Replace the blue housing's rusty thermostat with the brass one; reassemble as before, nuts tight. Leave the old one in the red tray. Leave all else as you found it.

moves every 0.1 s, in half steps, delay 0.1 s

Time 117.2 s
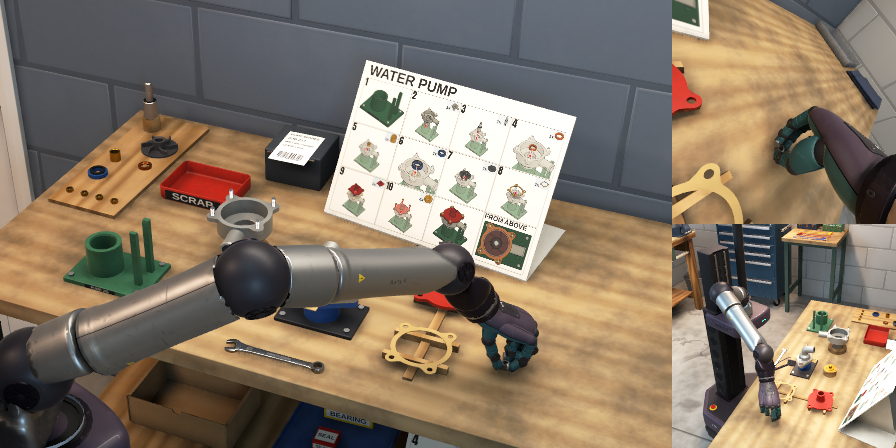C534 R575793591500600500598500520007t515536624i524558625m506557625r490543558l478541553e478712536

Rt500498500i500502500m500502500
Rt500496500i500504500m500504500
Rt500490500i500510500m500510500r500499502l500499501
Rt500479499i500520499m500521499r500498504l500500503
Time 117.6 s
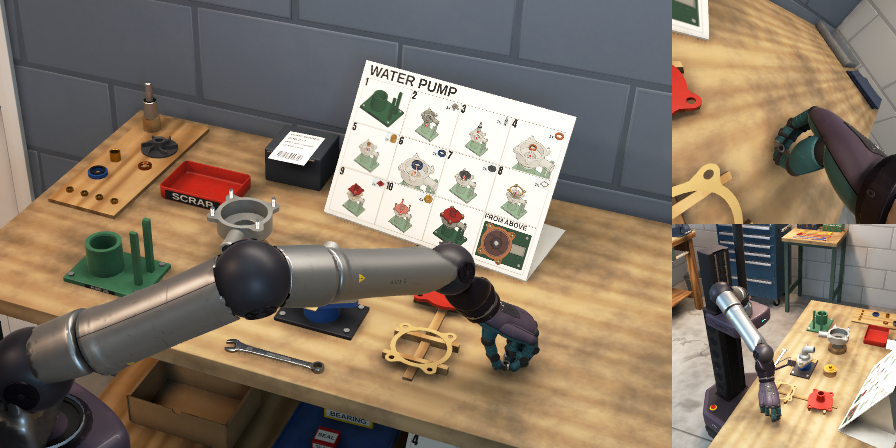C534 R575793591500600500598500520014t515532624i524562625m506562625r490542558l478541553e479712536

Rt500478499i500521499m500521499r500500504l501498505
Rt500482499i499517499m500517499r500500504l501499504
Rt500496500i499510499m500509499l500500502
Rt500504501i500504500m500504500r500500502l500500502
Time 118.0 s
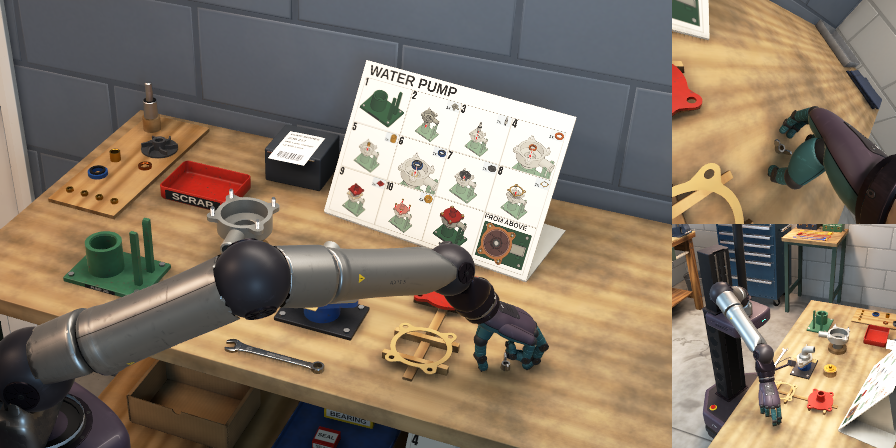C534 R575793591500600500598500520059t515510623i523584624m506584624r490541563l478540558e479712536

Rt500507501i501495501m500500501r500500502
Rt500504500i501497501m500501501r500499502
Rt500507500i500495501m500496501r500499499l501500499
Ri500496500m500496500r500500497l501500497
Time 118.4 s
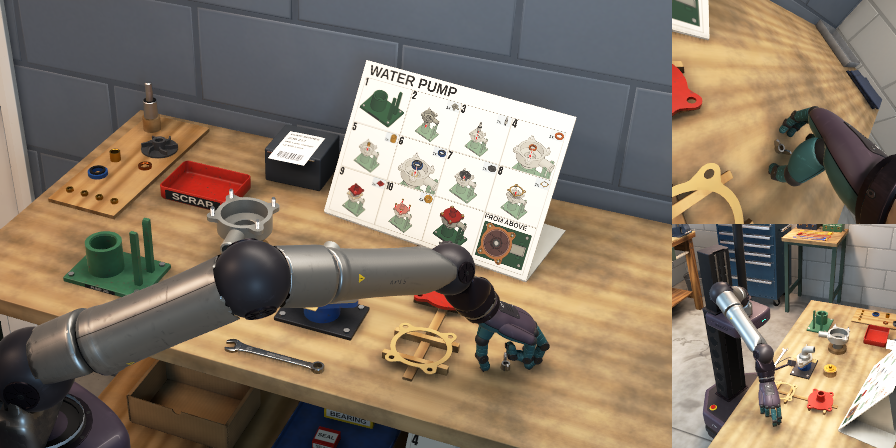C534 R575793591500600500598500520051t515516624i524581625m506584625r490541565l478540559e479712536

R498496500t500506500m500495500
R496488500t500505500i500496500m500495500r500500497l501500498
R498474500t500505499i500497500m500496500r500500497l500500498
R498460500t500496500i500499500m500497500r500500502l500499504
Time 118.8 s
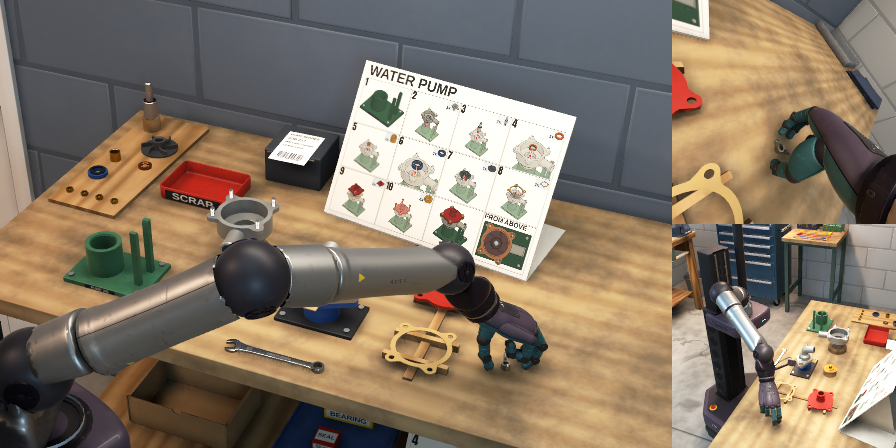C534 R575792591500600500598500520039t515523624i524576625m506578625r490541561l479540555e478712536

R498448498r500501504
R498438498
R498422500r500500502
R498404500
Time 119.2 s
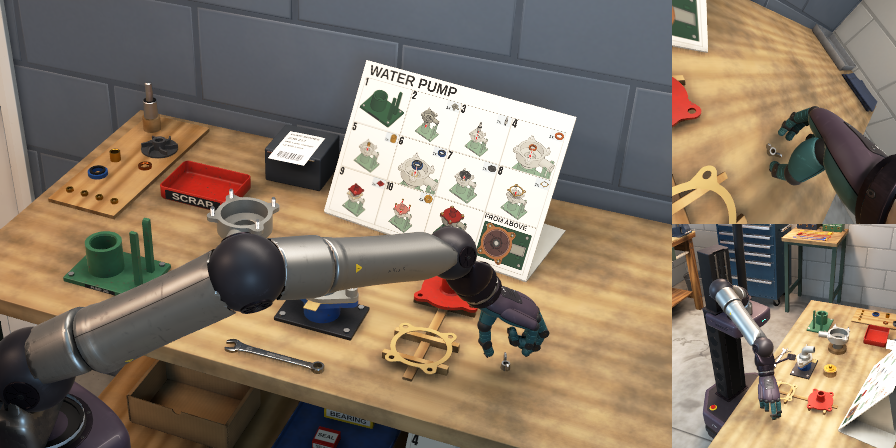C534 R575783591500600500598500520044t515518624i524576625m506577625r490541565l479539560e476709536

R488386504500502500500r500499501e478466498
R468376512500506500500e466452502
R440386524500514500500e450436508
R406414538500520500500
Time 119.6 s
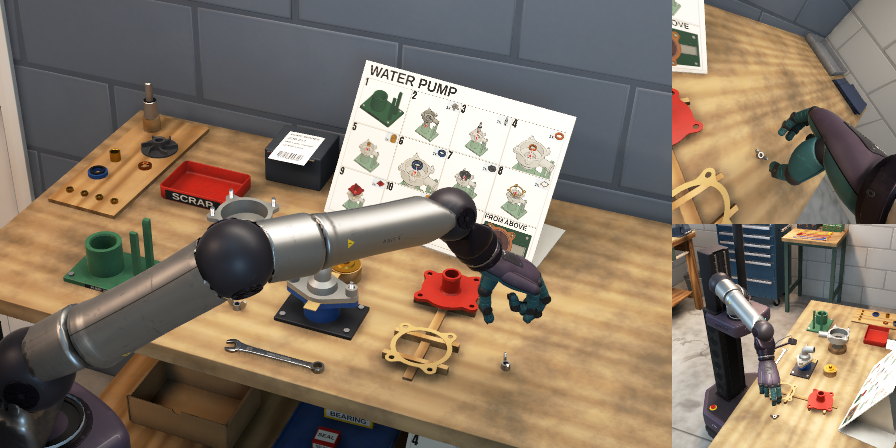C534 R571764593500600500599500517044t515518624i524576625m506577625r490540566l479539560e471701536

R380446551500526500500
R366474557500530500500
R360488559500532500500e420430540
R360496559500532500500e424442540
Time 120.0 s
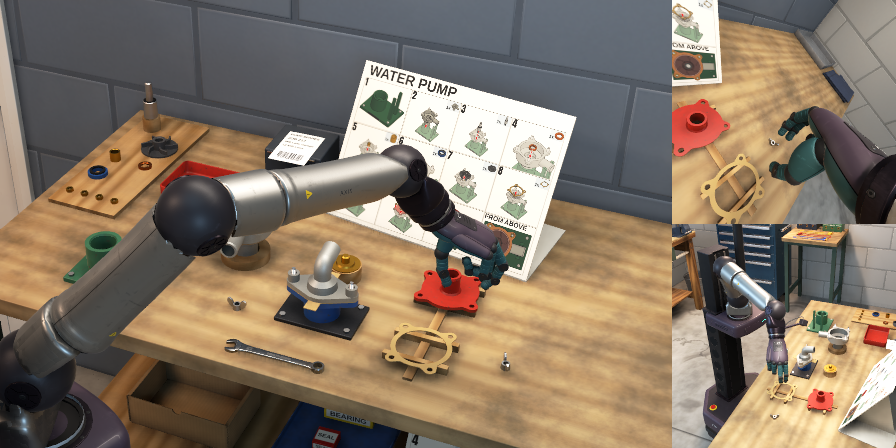C534 R551758602500600500600500501044t515518624i524576625m506577625r490540566l479539560e458688541

R360498557500532500500e430452540
R360498559500532500500e434458542
R360498559500532502500e440466542
R358498559500532502500e448474540
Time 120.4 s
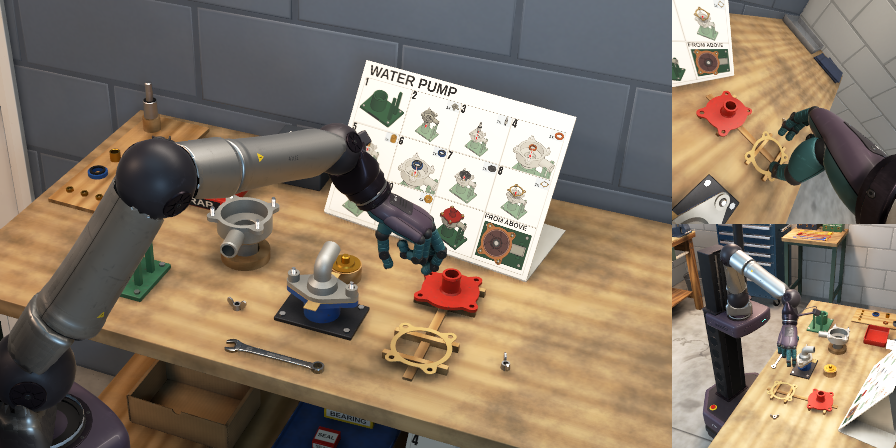C534 R529758612500600500599500484044t515518624i524576625m506577625r490540566l479539560e447680548

R362500557500532502500e456482538
R370504553498530500500e466488538
R390512545498524500500
R418526534500518500500
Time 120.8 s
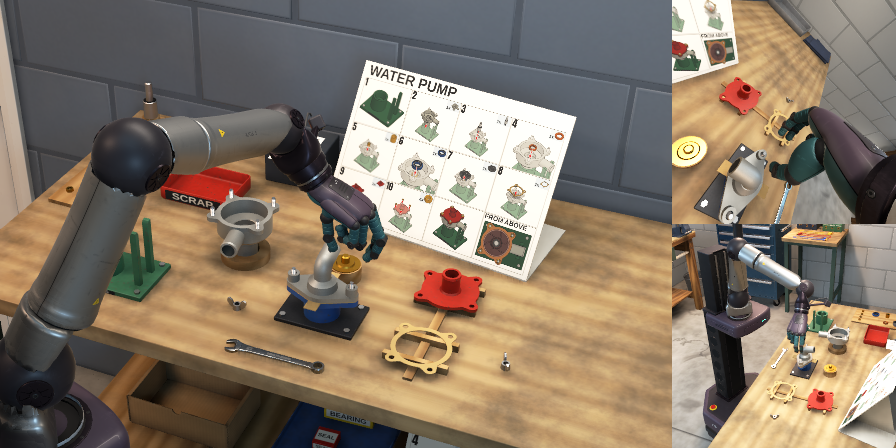C534 R508758621500600500594500467044t515518624i524576625m506577625r490540566l479539560e440677554

R448540520500512502500
R474552510
R488556502
R496554500
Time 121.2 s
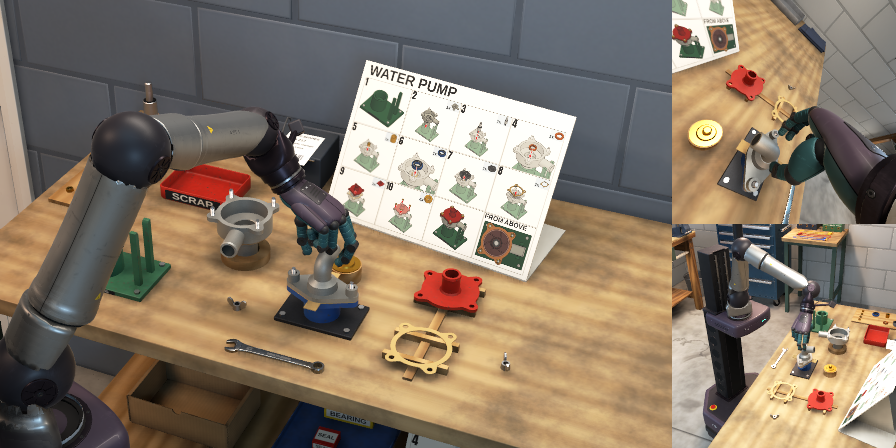C534 R502766624500600500593500462044t515518624i524576625m506577625r490540566l479539560e441679557

R498542498
R500534498
R500522498
R500512498
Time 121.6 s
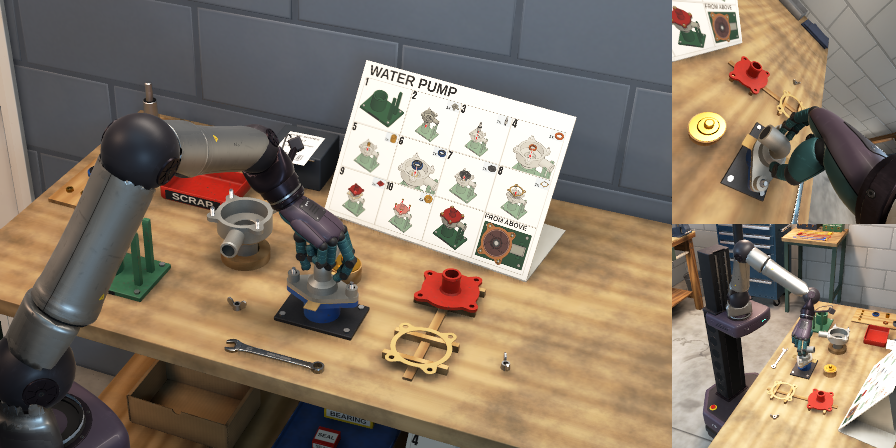C534 R501772624499600500593500462044t515518624i524576625m506577625r490540566l479539560e443680559

hold
hold
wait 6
Rt500505500i500496500m500496500
hold
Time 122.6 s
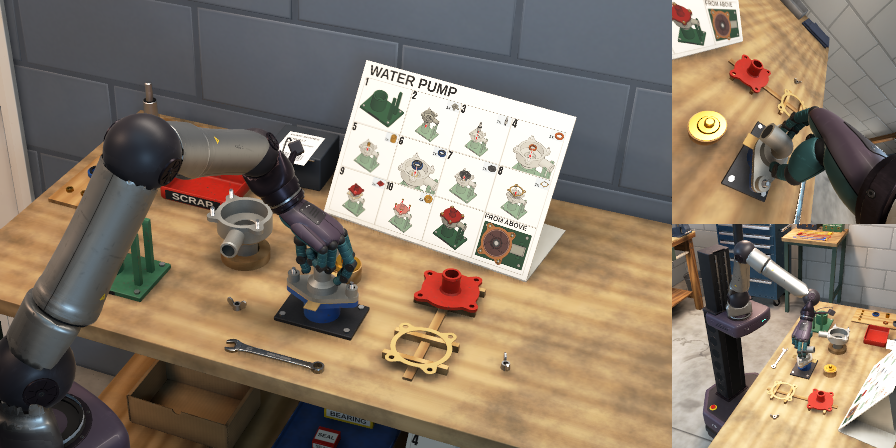C534 R501773624500600500593500462043t515518624i524576625m506576625r490540566l479539560e443680559

Ri500496500m500496500
Rt500504500i500496500m500496500
Ri500496500m500496500
Rt500503500i500496500m500496500
